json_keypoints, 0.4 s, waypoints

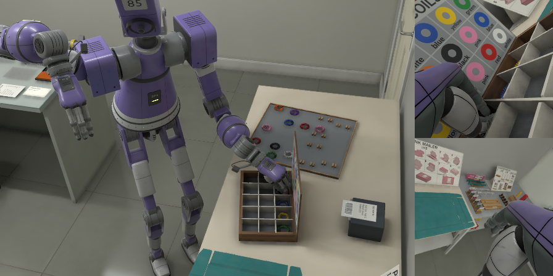R 431 -321 572, 0 0 -100, 100 0 0, 96, tips 15 -12 123, 21 106 124, 4 106 125, -13 107 122. L 490 312 37, 30 36 -88, -88 -24 -40, 0, tips 15 -36 125, 16 -56 126, 6 -44 73, -10 -40 65. Base. Camera 1574 -434 1397, -71 30 -64, 43 90 -6
{"right": {"points": [430.6, -321.2, 691.6, 372.6, -321.1, 571.6, 488.6, -321.0, 571.6], "thumb": [14.9, -12.0, 123.1], "index": [21.1, 105.6, 124.2], "middle": [3.9, 106.3, 125.3], "ring": [-12.5, 106.7, 121.6]}, "left": {"points": [453.2, 268.4, 142.7, 480.8, 309.4, 32.9, 498.5, 314.3, 41.0], "thumb": [15.0, -35.8, 124.6], "index": [16.0, -56.1, 125.9], "middle": [6.5, -43.6, 72.9], "ring": [-10.0, -40.2, 64.8]}, "base": [0.0, 0.0, 0.000]}

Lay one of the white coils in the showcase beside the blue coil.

{"right": {"points": [430.5, -321.1, 690.6, 372.5, -321.1, 570.6, 488.5, -321.1, 570.6]}, "left": {"points": [453.9, 267.4, 142.8, 479.4, 308.1, 32.2, 501.0, 314.0, 42.0], "thumb": [14.8, -32.1, 124.2], "index": [16.0, -60.4, 125.3], "middle": [6.5, -43.6, 74.7], "ring": [-10.0, -40.2, 65.8]}}
